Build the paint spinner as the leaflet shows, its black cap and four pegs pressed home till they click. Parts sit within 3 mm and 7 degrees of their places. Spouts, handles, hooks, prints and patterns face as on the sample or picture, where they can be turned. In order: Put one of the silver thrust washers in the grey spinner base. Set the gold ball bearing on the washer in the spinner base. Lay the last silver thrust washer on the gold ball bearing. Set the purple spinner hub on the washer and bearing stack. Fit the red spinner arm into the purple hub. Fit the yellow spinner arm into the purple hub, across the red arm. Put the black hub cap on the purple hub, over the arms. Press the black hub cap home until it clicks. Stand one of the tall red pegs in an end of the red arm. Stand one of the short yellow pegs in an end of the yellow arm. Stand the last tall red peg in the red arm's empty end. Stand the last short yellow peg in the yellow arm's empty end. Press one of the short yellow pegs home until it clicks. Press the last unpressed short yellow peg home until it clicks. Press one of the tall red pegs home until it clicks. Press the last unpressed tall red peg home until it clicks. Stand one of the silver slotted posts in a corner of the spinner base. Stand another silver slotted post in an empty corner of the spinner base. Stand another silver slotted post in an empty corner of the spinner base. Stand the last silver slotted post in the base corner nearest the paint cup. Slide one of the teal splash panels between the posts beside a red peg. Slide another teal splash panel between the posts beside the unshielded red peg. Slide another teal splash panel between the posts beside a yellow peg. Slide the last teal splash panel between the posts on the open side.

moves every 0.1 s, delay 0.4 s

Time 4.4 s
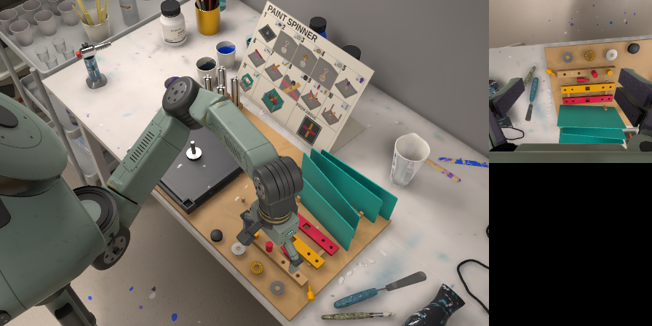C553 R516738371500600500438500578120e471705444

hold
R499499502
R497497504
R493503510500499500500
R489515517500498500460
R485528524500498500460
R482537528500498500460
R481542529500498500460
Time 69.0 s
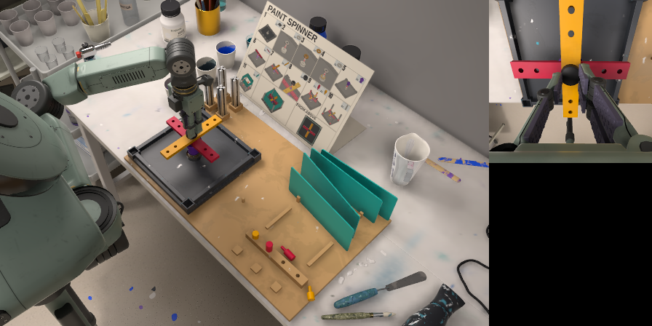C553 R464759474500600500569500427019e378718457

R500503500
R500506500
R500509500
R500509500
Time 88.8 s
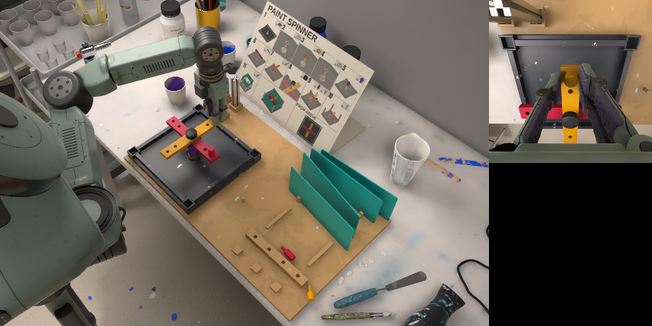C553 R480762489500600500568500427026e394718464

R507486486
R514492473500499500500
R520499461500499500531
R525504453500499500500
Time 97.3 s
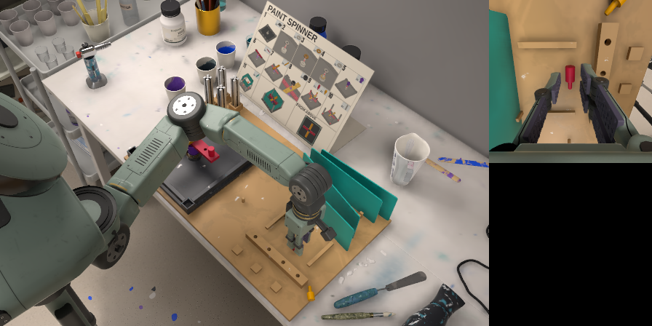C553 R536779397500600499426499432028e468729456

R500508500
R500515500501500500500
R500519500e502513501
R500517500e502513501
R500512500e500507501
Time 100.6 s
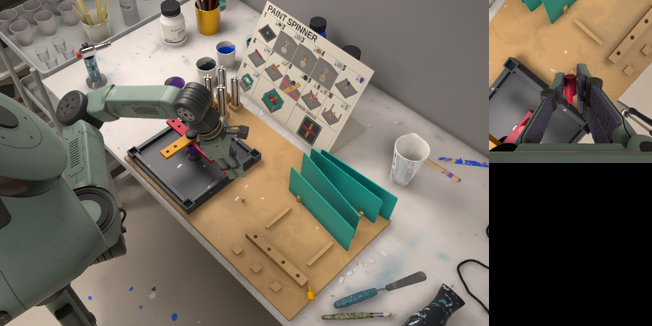C553 R494757440540592496490500400016e392740467

R463491541502493478500
R464492540502493476500
R464494540503493473500
R464496539504493470500
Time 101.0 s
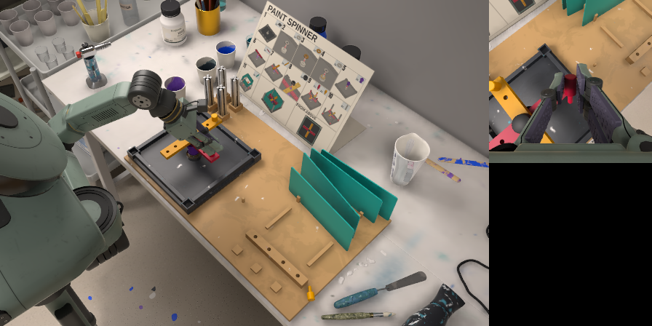C553 R478752456561579503504500400016e370759455

R466500537505494469500
R469505534506495469500
R474515528506496472500
R481522521505497478500
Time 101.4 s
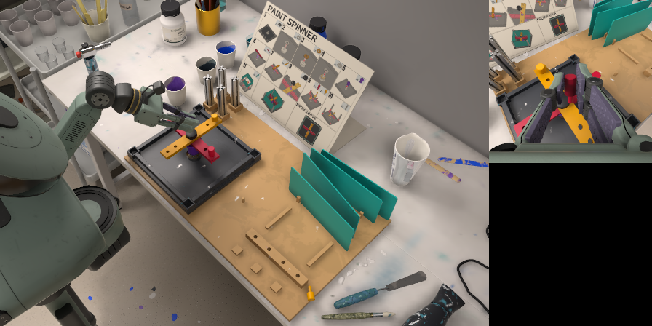C553 R463749473584553512514500401016e362787437

R490522512503498487500
R496517505
R500509500
R500503500
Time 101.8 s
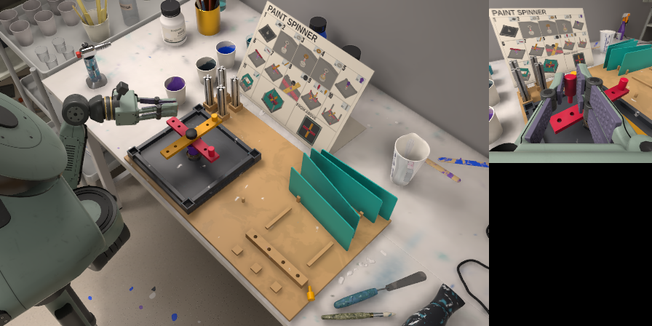C553 R449751486597512521521500402016e374814419

hold
hold
R500502500
R500504500
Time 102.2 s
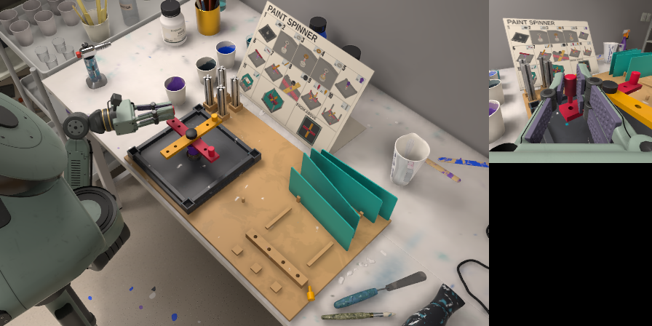C553 R447758489597500523523501403016e383822411

R500505500
R500505500
R500505500
R500506500
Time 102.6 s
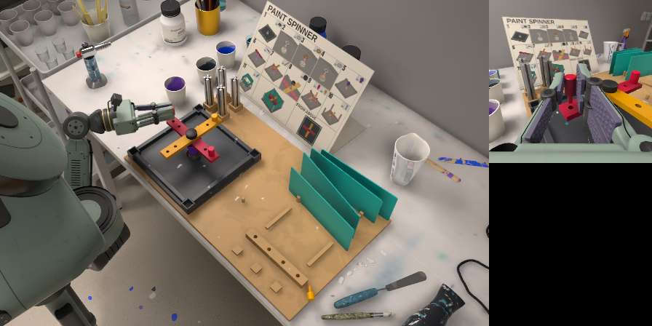C553 R447758489597500523523501403016e383822411

R500505500
R500503500
hold
hold
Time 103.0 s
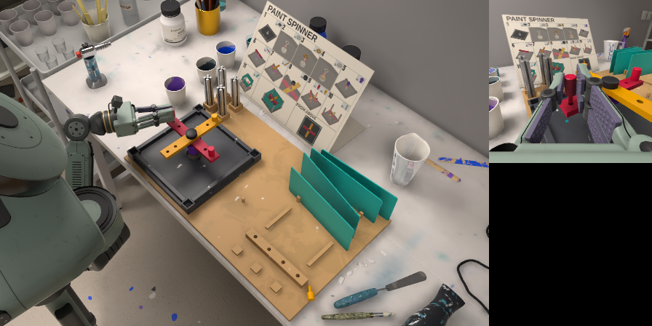C553 R446760489597500523523501403016e384823410

hold
R500502500
R500504500
R500506500
R500505500
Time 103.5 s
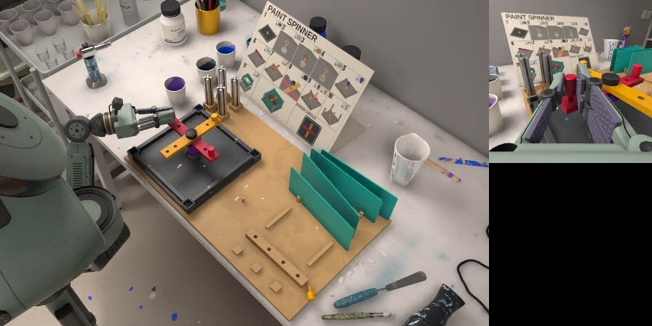C553 R446762489597500523523501403016e385824410

R500504500
R500502500500500500510
R500501500
hold
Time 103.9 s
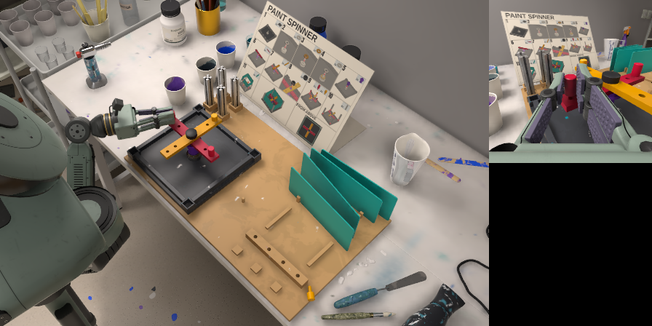C553 R446763489597500523523500403016e386825409

hold
R500499500
R500494500
R501487500
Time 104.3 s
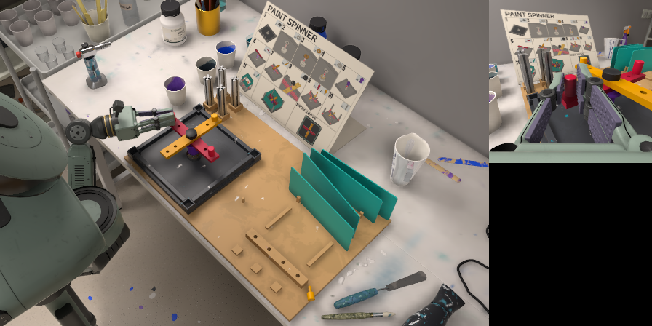C553 R446764489597500523523500403020e386825408

R503480497500502501500
R506476492499504503500
R514479480499508507500
R523485467499512511500
